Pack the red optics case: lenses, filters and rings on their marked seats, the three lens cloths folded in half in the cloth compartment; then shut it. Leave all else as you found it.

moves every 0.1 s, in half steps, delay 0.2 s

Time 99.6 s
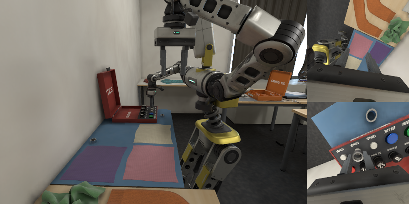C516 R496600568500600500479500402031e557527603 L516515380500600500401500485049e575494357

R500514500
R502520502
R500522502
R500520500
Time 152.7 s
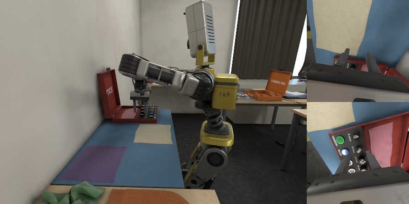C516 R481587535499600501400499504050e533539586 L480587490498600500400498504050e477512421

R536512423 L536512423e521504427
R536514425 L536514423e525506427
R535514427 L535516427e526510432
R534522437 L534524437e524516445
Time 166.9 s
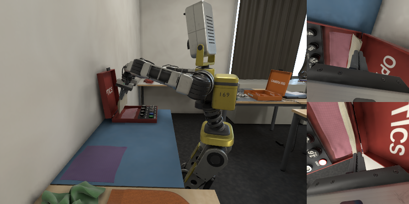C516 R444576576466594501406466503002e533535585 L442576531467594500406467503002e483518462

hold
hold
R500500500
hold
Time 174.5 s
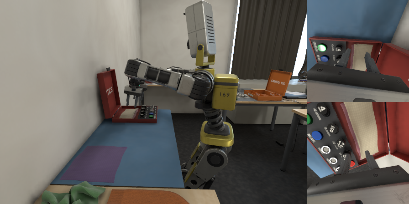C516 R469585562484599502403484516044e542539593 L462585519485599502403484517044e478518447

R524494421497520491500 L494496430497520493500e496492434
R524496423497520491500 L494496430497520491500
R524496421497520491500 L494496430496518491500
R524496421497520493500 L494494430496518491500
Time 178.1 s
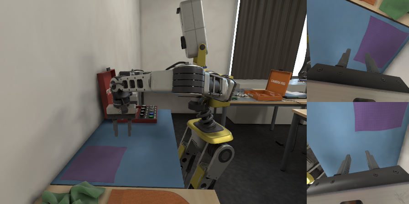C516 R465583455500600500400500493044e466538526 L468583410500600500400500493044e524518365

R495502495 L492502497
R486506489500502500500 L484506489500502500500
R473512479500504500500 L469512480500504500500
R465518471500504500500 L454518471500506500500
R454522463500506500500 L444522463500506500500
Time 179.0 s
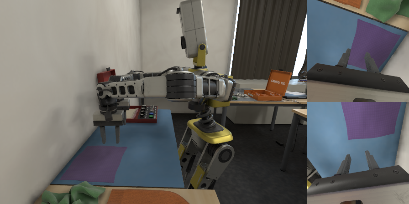C516 R454587447501600501400501498044e467539517 L455587402501600500400501498044e518523369

R454540463498504502500 L446540462500504502500e467530535
R465546471 L455546470e472534534
R474546477 L465546478
R484536485 L480538486
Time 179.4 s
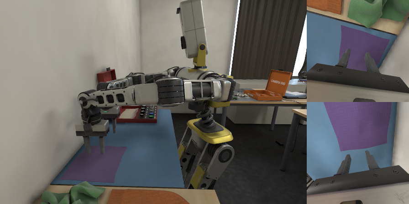C516 R443595438501600500400501503044e470541505 L442594393500600500400500503044e511529376

R492522490 L489524492
R495510495 L494510497
L496502499498502500500
hold
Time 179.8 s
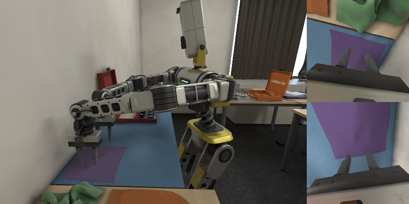C516 R440602435500600500400500503044e472544499 L437602390500600500400500503044e508534381

R500500500500502500500 L500500500500500500500
hold
hold
R500508500 L500508500
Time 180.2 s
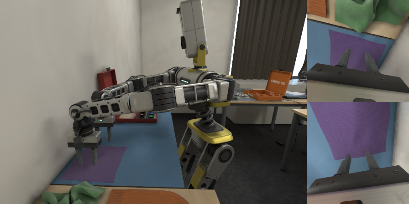C516 R439603435500600500400500504044e473544498 L437603390500600500400500504044e507535382

R500518500 L500518500
R500534498 L500536500
R500546498 L498546498
R500540500 L498540500
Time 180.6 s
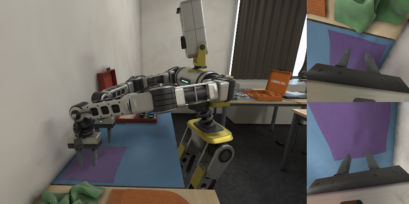C516 R439604435500600500400500504044e473545498 L437604390500600500400500504044e507536382

R500524500 L498526500
R500512500
L500504500
L500500500
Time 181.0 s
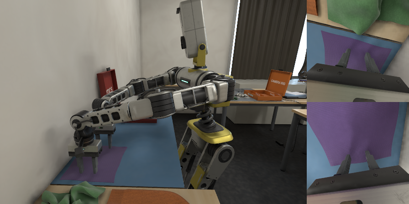C516 R439612434500600500400500504044e474549497 L436612389500600500400500504044e506541383

hold
hold
R500500500 L500502500
R500504500 L500504500
R500510500 L500508500
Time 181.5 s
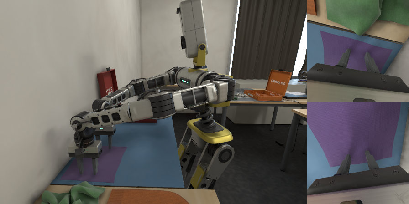C516 R439613434500600500400500504044e474549497 L436613389500600500400500504044e506541383

R500512500 L500512500
R500510500 L500510500
R500506500 L500506500
R500504500
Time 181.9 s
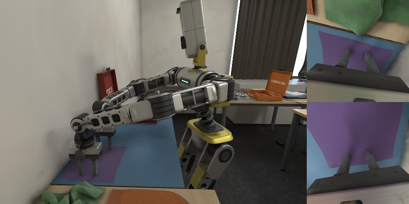C516 R439615434500600500400500504044e475550497 L436615389500600500400500504044e506542384

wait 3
R500504500500500500497 L500504500500500500497
hold
R500504500500500500497 L500504500500500500497
hold
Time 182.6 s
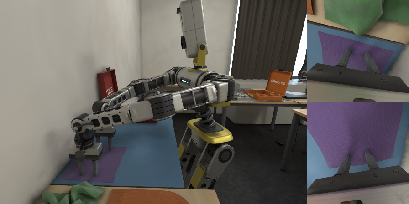C516 R439615434500600500400500504042e475550496 L436615389500600500400500504042e506542384

R500504500500500500497 L500504500500500500497
hold
R500504500500500500497 L498504500500500500497
hold
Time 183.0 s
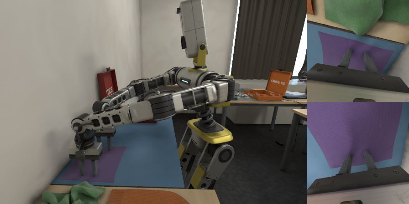C516 R439615434500600500400500504037e475550496 L436615389500600500400500504037e506542384

R500504502500500500497 L500504500500500500497
hold
R498504500500500500497 L500504500500500500497
hold
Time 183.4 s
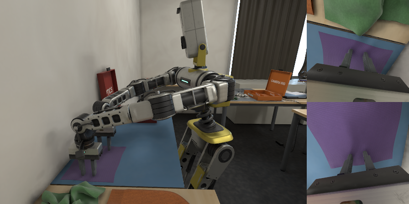C516 R439615434500600500400500504032e475550497 L436615390500600500400500504032e506542384

R498504502500500500497 L500504500500500500497
hold
R500504500500500500497 L498504500500500500497
hold
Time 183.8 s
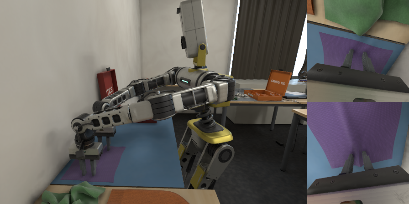C516 R439615434500600500400500503027e475550497 L436615390500600500400500504027e506542384

R500504500502500500497 L500504500500500500497
hold
R498504502500500500497 L500504500500500500497
hold
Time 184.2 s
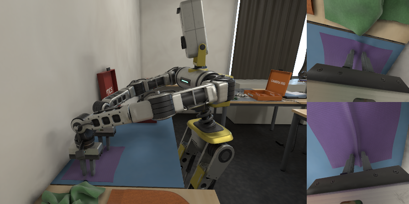C516 R439615434500600500400500503022e475550496 L436615390500600500400500504022e506542384

R498504502500500500497 L498504500500500500497
hold
R500504500500500500497 L500504500500500500497
hold
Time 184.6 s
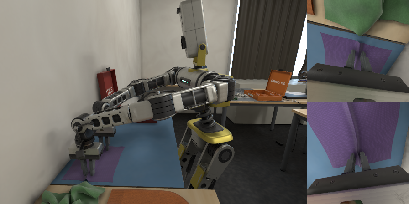C516 R439615434500600500400500503017e475550496 L436615390500600500400500504017e506542384

R500504500500500500497 L500504498500498500497
hold
R500504502500500500497 L498504500500500500497
hold
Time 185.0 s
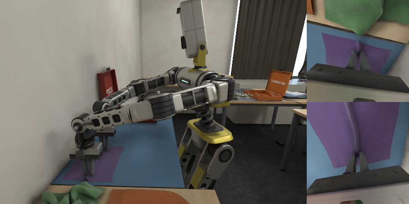C516 R439615434500600500400500503012e475550497 L436615390500600500400500504012e506542384

R498504502500502500497 L500504500500500500497
hold
L500504498500500500497
hold
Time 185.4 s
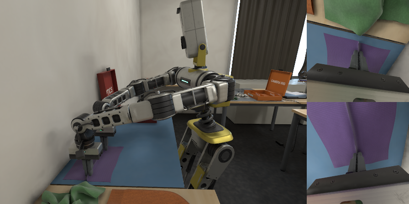C516 R439615434500600499400500503002e474550497 L436615390500600500400500504003e506542384

R500504500502500498497
hold
R500504500500500500500
R500504502500500500507 L498504500500500498507
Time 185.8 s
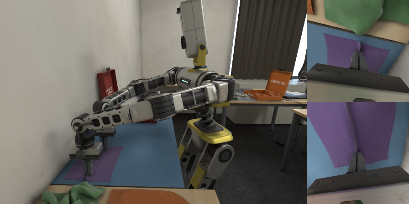C516 R439615434500600500400500504002e475550496 L436615390500600500400500504002e506542384

R500504502500500500500
hold
hold
hold
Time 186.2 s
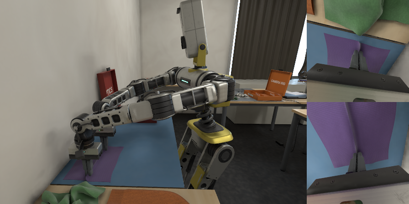C516 R439615434500600500400500504002e475550496 L436615390501600500400501504002e506542385

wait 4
R500500500500500500490 L500500498500500502490
R500494500 L500494498
R500484502 L500482500
R500474502 L500472500
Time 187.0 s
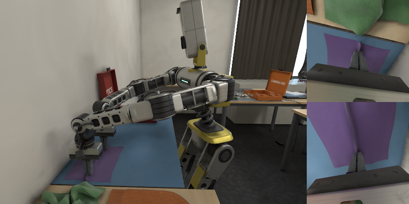C516 R439615434500600500400500504002e475550497 L436615390500600500400500504002e506542384

R500466500 L500464500e501472494
R500462500 L500462500
R500460500 L500460500
R500460500 L500460500
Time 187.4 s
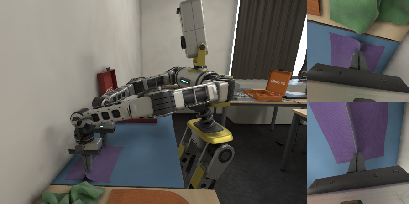C516 R439609434500600500400500504002e473548498 L436609390500600500400500504002e507539382

R502460500 L500460498
R502460502 L502460500
R502460502 L502460500
R502462500 L504462501
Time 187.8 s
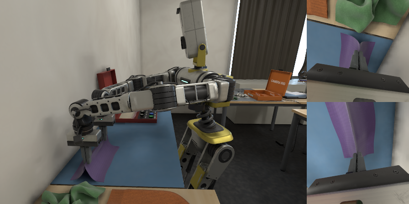C516 R439600434500600499400500504002e472544499 L437600389500600500400500504002e507534381

R504462501 L504462501
R506462503 L506462501
R508460503 L508460503
R508462503 L508462503
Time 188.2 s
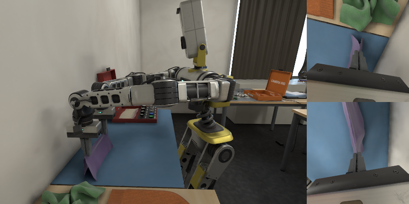C516 R440592435500600499400500504002e472540500 L437592390500600500400500504002e508530380

R508466503 L508466501e503476496
R506472503 L508472501
R504480501 L504478501
R502486500 L502488500
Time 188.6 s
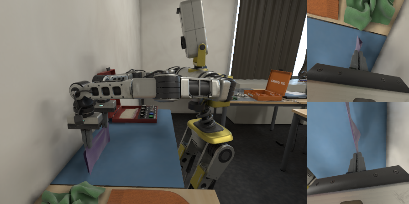C516 R442584435500600499400500504002e471536501 L439584390500600500400500504002e510525378

L500494500
hold
hold
hold
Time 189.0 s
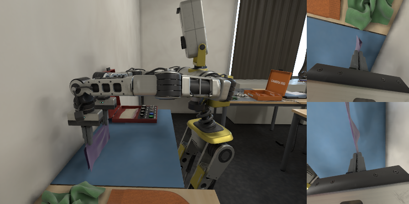C516 R442581435500600500400500504002e471534501 L439581391500600500400500504002e511523378

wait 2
R504498503502498500500 L506498503500498500500
R509496508 L515496509500496500500
R516490515500494502500 L526492515500494502500
R522488522499490504500 L537488521500492502500
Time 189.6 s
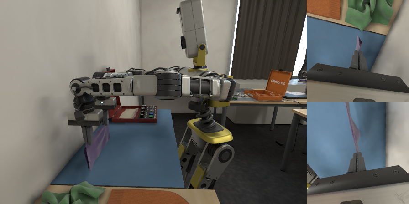C516 R442581436500600500400500503002e471534501 L440581391500600500400500504002e511523377

R530484528499488504500 L548484527501488504500
R534482528499488504500 L555482532501488504500e539478464
R535480531499488504500 L557482533501488504500e538474470
R533482530500488502500 L557480533499486504500
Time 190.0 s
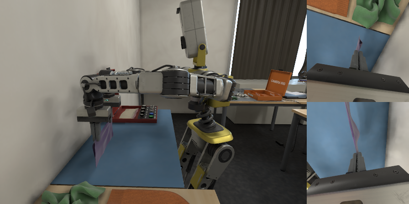C516 R447579440497600500400497497002e469533509 L447579395497600499400497497002e517520371

R533482530502488502500 L557482533500486502500
R533482530501486504500 L555482532502488502500
R530482528499488504500 L550484529502488502500
R526486523500490502500 L542484524499490504500
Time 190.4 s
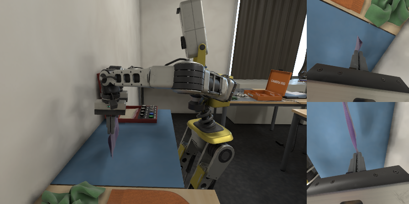C516 R454575446494600499401494488002e467532517 L460575402494600499401494488002e524515365

R520490516500492502500 L531490518500492502500
R512494510 L518494511
L507498505
L502500500
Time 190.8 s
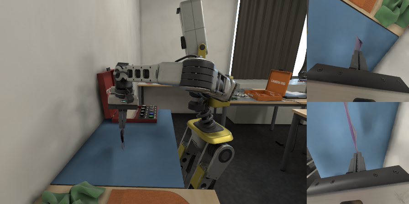C516 R460572451492600498402491480002e466531523 L469572407491600498402491480002e529513362

hold
R500500500
L500500500
B500500498
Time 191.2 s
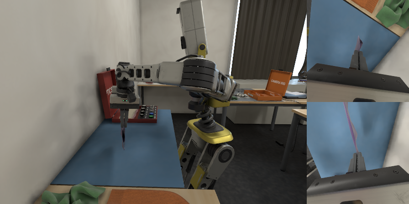C516 R461571452492600498402491480002e466531523 L470571408492600498402492480002e529513362

B499500490
B497500478
R500500502 B495500465
L500500502 B494500453
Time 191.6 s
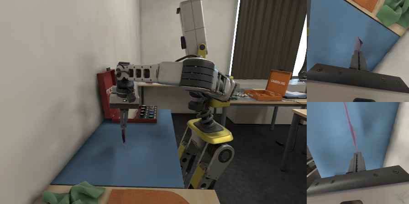C516 R460571453492600498402491481002e467531525 L469572409492600499402492481002e528513362

R500500502 L500500502 B493500442
R500500502 L500500502 B492501434
B491501428
B490501424
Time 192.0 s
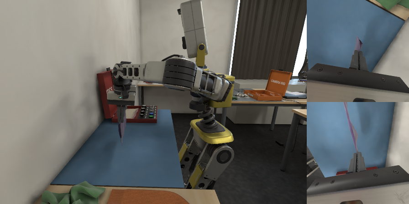C516 R460571468491600499401491494002e477531538 L463572423492600500401492494002e516513369

R500500502 B490500423
L500500502 B491501424
B491501428
R500500498 B492501434
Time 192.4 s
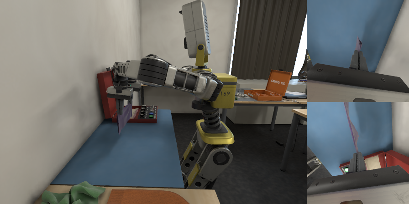C516 R465571493491600501402491516002e497531558 L458572448492600501402492516002e497513384

R500500498502500500500 L500500498 B493500442
B494500451
L498500498 B495500462
R500500498 B497500475
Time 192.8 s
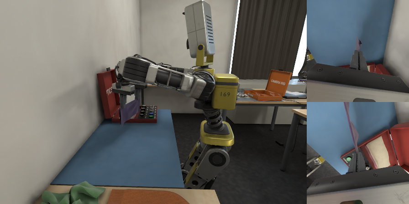C516 R474571513492600503407491535002e517531571 L458571471492600503407492535002e483513401

B499500489
R498500498 L499500496
hold
L500500498
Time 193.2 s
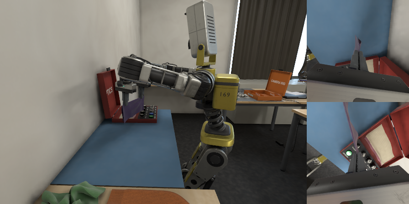C516 R478572521492600504410491543002e527531575 L459571481492600504410492543002e479513408

hold
hold
hold
hold
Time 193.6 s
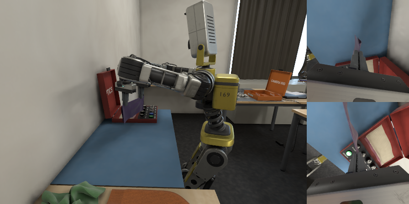C516 R478571521492600504410491542002e526530574 L459571480492600504410492542002e479513408

R500500500
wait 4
R497500506500498500500 L499500506
R491500515502496502500 L496500513500496502500
R483500529501494504500 L491500525501494504500
R476500542501492504500 L487500536503492505500
